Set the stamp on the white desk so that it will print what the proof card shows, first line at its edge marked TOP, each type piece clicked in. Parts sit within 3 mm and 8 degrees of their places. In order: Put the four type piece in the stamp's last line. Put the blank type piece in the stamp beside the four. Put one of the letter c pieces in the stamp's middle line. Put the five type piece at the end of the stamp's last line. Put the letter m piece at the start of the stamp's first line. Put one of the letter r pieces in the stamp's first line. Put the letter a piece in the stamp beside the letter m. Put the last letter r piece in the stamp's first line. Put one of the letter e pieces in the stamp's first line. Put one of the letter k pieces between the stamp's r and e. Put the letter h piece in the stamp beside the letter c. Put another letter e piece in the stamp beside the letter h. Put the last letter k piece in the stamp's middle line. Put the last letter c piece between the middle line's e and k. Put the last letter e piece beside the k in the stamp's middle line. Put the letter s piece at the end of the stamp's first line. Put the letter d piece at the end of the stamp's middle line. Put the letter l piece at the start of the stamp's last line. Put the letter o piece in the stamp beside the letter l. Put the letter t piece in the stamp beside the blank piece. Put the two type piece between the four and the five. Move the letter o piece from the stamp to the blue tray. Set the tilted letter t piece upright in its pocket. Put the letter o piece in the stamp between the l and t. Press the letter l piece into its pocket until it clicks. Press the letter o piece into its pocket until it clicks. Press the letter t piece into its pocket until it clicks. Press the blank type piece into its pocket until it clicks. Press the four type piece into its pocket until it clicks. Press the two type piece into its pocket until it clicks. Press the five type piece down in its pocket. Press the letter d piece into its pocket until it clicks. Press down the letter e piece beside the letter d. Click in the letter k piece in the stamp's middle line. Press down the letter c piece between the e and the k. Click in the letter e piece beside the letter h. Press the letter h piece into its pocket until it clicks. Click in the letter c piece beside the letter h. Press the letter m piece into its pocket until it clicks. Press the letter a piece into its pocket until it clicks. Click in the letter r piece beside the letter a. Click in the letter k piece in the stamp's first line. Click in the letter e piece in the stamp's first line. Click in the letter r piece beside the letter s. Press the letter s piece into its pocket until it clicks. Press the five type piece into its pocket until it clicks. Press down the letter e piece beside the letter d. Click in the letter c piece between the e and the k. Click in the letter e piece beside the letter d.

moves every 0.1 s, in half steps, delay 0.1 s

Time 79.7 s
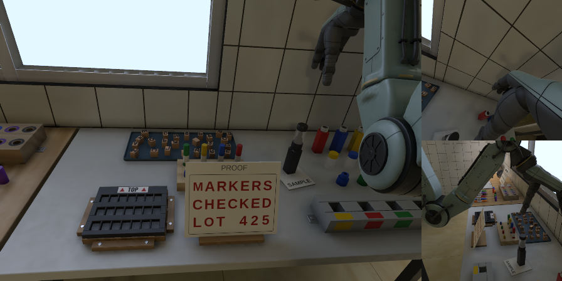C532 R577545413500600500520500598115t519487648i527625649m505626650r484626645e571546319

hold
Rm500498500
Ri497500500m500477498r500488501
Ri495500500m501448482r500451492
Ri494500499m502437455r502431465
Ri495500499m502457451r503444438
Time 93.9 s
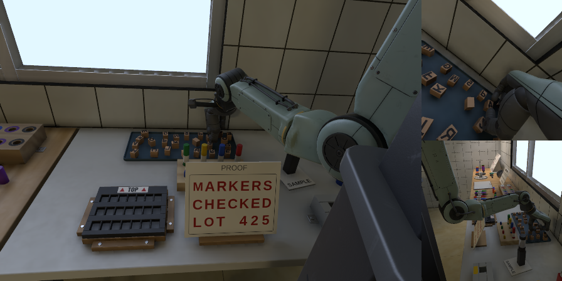C532 R511613433500600500487500599010t522535629i524577631m508552590r487549580e561548329

Rt500501500
hold
hold
hold
R500490500
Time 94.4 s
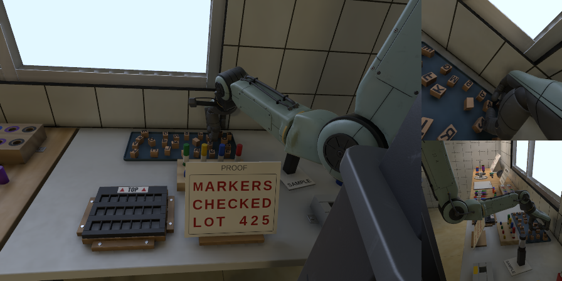C532 R511612433500600500487500599009t522536629i524577631m508552590r487549580e561548329

R499484502
R500486503500492500500
R499496504500486500500
R499512504499486502500
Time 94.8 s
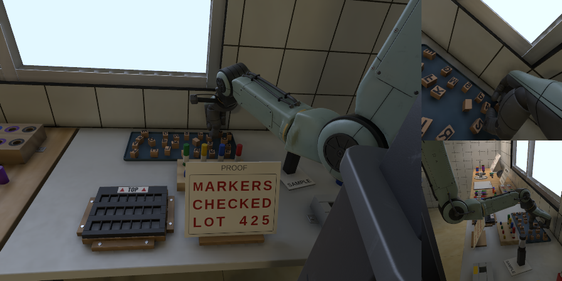C532 R511610433500600500485500599009t522536629i524577631m508552590r487549580e561548329

R499526504500490500500
R500524503500496500500
R500514500
hold
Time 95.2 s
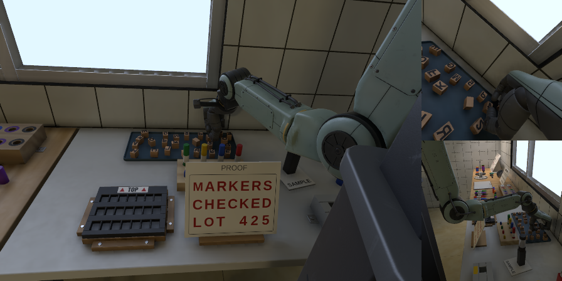C532 R510613434500600500477500597008t522537628i524577631m508552590r487549580e561548330

Rt501498502
Rt501497503
hold
Rt501496504
hold
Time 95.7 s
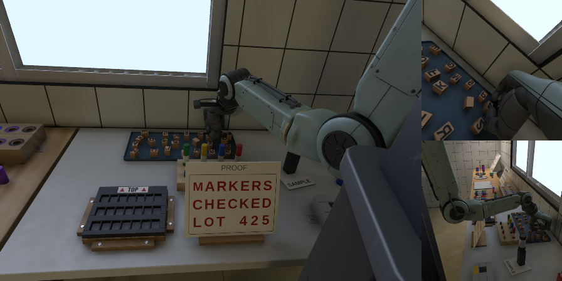C532 R510613434500600500477500597008t522538627i524577631m508552590r487549580e561548330

hold
R501508498t501495504
R501504498
R501500498
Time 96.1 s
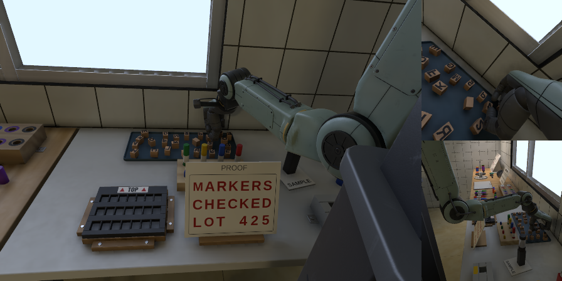C532 R510613435500600500477500597009t522537628i524577631m508552590r487549580e561548330

R500496497
hold
R501500498
hold
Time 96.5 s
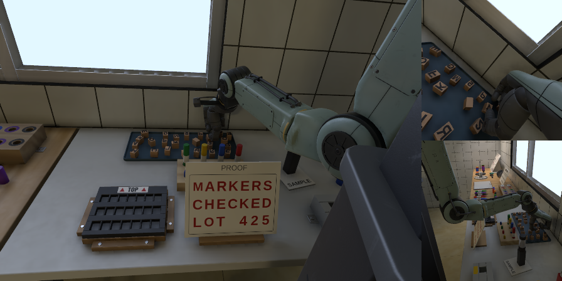C532 R510612434500600500477500597012t523534630i524577631m508552590r487549580e561548330

Rt500501500
hold
hold
Rt500501499
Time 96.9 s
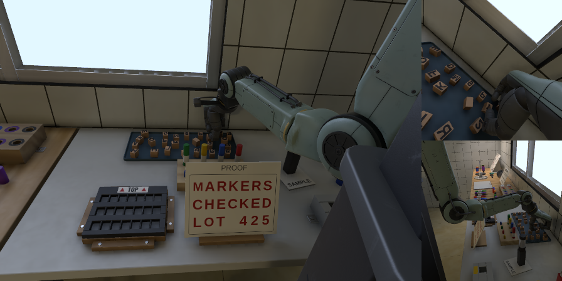C532 R511612434500600500478500597012t523534631i524577631m508552590r487549580e561548330

Rt500501499
Rt499501499
R500496500
R500492500t500501499
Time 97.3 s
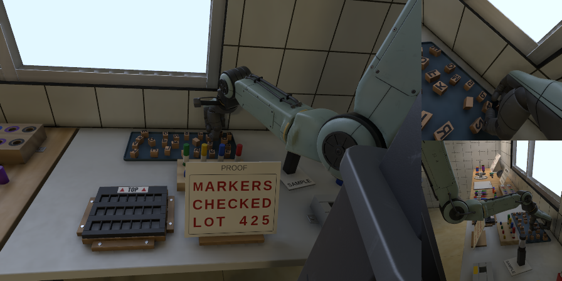C532 R511612434500600500478500597010t522535629i524577631m508552590r487549580e561548330

R500486500
R500484500
hold
hold
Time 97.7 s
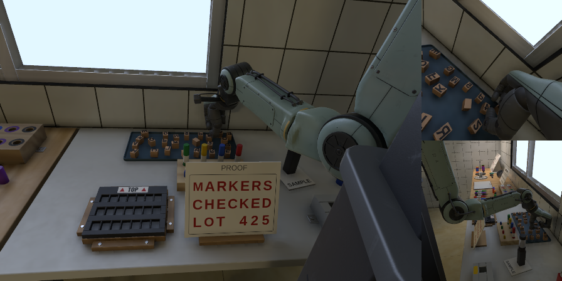C532 R511609434500600500478500597009t522536629i524577631m508552590r487549580e561548329

hold
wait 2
R498502499500498500500
R497504497500496500500
R497510497
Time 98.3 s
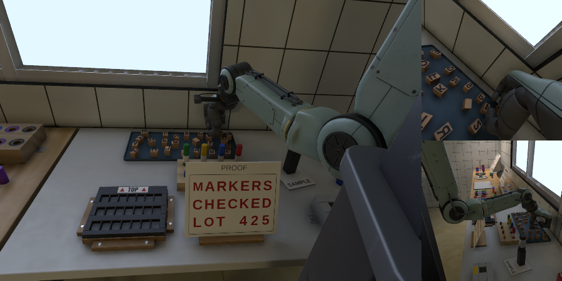C532 R510610434500600500477500597009t522536629i524577631m508552590r487549580e561548330

R498514499
R500514500
R500512500
R500508500
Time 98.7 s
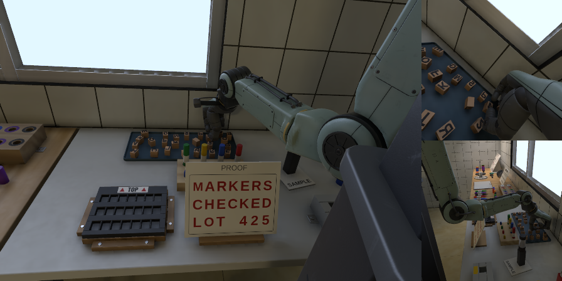C532 R510612434500600500476500597009t522536629i524577631m508552590r487549580e561548330

R500504500
hold
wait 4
Rt500502500i500496500
Rt500504500i501495500
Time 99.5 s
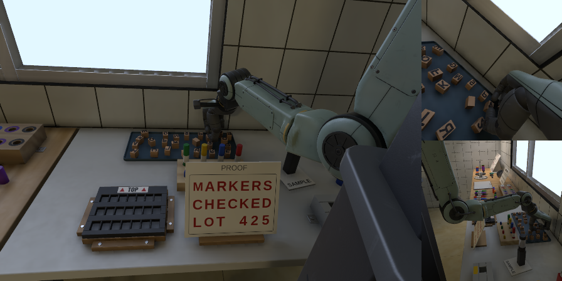C532 R510613434500600500476500597009t522536629i524577631m508552590r487549580e561548330

Ri501495500
Rt500498500i500499500
Rt500501498i500497498m500500499r500500499
R500502500t501504498i501495497m500500496r500500496
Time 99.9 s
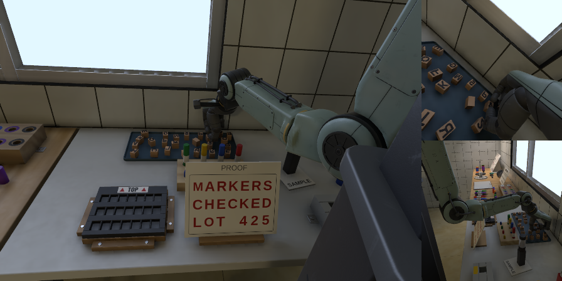C532 R510613434500600500476500597006t522537629i524573631m508552590r487549580e561548330

hold
Ri501494497m500500496r500500496
Rt500506498m500500496r500500497
Rt500507497i501493497m500500496r500500497
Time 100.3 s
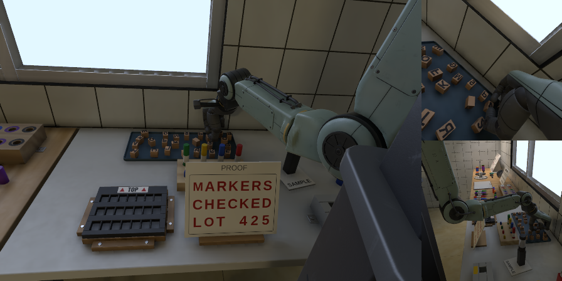C532 R510613434500600500476500597006t523537629i524573630m508552586r487549575e561548330

Rm500500496r500500497
Ri501492497m500500496r500501497
Rm500500496r500501497
R500498500
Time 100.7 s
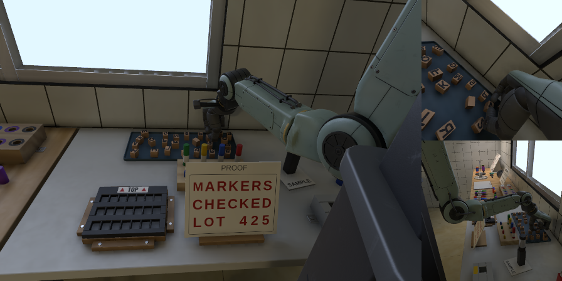C532 R510613434500600500476500597006t522537628i524573631m508552579r487550571e561548330

R501490498m500501497r500501498
R494474495
R482452490t501508497m500501499r499501498
R460448473500502500500
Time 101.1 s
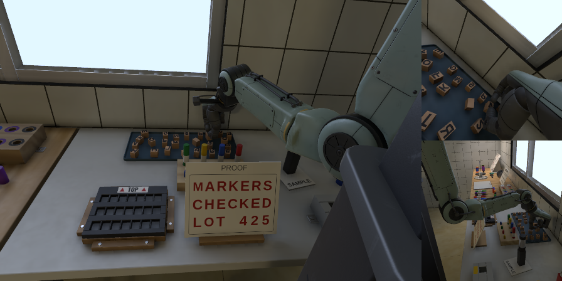C532 R510611433500600500476500597007t522537629i524572631m508553576r487551569e562548329

R429460451499504502500
R412472433496506502500
R410480423496508502500
R414484416497506503500
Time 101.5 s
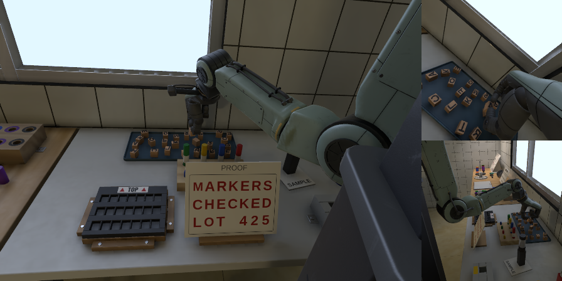C532 R493601421499600499480501598007t522537629i524572631m508554576r486551567e560548327

R421488409497506503500
R429490402496506502500
R433492398496506502500
R439494393496506502500
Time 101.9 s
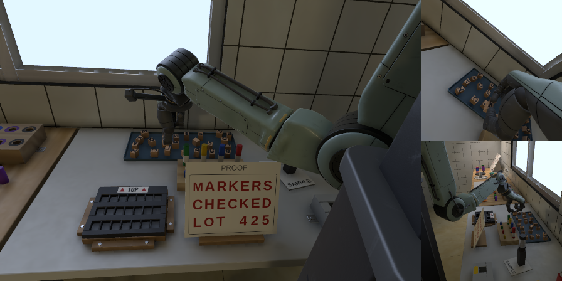C532 R477598401498600498485502599007t522537629i524572631m508554576r486551567e558548325

R448496390496506502500
R456498387496506502500
R464500383495506503500
R471502381495506503500
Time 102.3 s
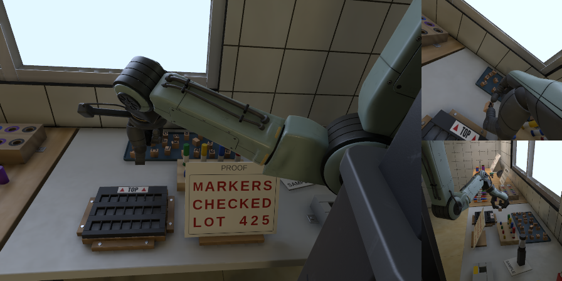C532 R465597376496600497490503599007t522537629i524572631m508554576r486551567e557548322

R480506381496506502500
R489510386496506502500
R496514395496504502500
R500516415496504502500
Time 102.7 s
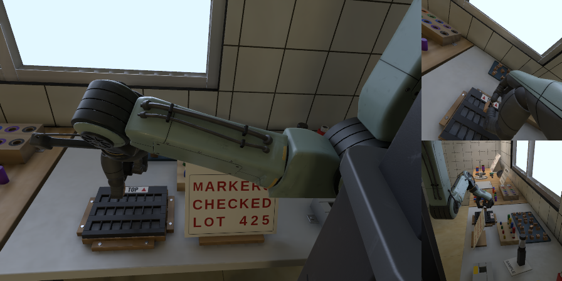C532 R462598353494600496495503600007t522537629i524572631m508554576r486551567e557548319

R502518440
R502518464
R502514486496500499500
R501508498
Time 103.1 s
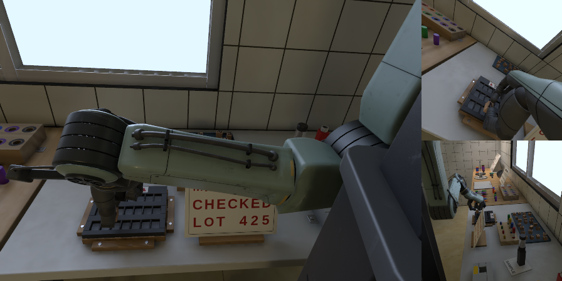C532 R462602339493600496497504600007t522537629i524572631m508554576r486551567e557549317

hold
hold
hold
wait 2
R499504502501500498500
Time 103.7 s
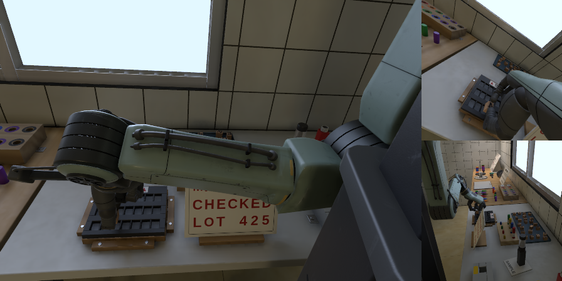C532 R462603338493600494497506600007t522537629i524572631m508554576r486551567e557549317

R499510502504502495500
R497514500
R497518500501500498500
R500518500
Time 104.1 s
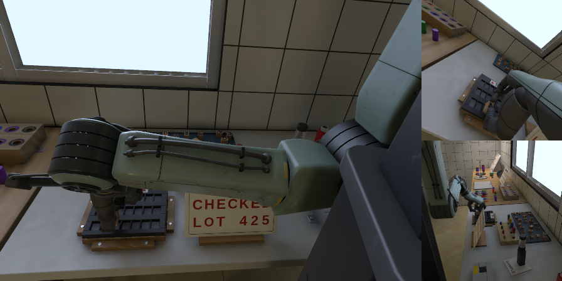C532 R462605339495600496498504600007t522537629i524572631m508554576r486551567e555548317

R502514501
R503510500
R500508500
hold
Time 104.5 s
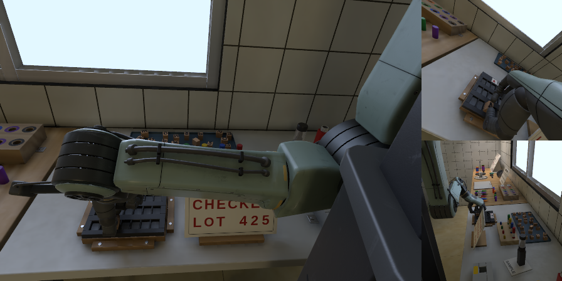C532 R462608339496600496497504600007t522537629i524572631m508554576r486551567e555548317

hold
R500500500
hold
Rt501506497i501495497
